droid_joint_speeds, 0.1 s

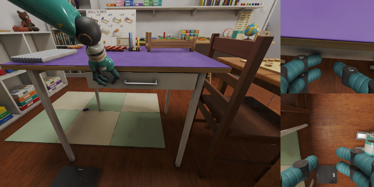R joints 135 104 -85 133 111 -91 -122, 374 -293 971, 9 0 -100, -100 0 -9, 25, tips 0 -22 145, 12 21 146, -12 21 147. L joints 115 53 -111 90 -124 45 -3, 661 172 713, 53 2 -85, 2 -100 -1, 16, tips 0 17 145, 12 -16 146, -12 -16 147. Torso joints 368. Base. Head 3 29. Camera 183 5 917, 88 4 -48, 5 -100 0

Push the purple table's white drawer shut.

[0.00, 0.01, 0.00, 0.01, 0.00, 0.00, 0.00, 0.80, 0.000, 0.000, 0.000, 0.000, 0.000, 0.000, 0.000, 0.000, 0.000, 0.01, 0.05, 0.00, 0.14, -0.04, 0.06, 0.06, 0.87, 0.000, 0.000, 0.000, 0.000, 0.000, 0.000, 0.000, 0.000, 0.000, 0.000, 0.000, 0.000, 0.00, 0.00, 0.00]
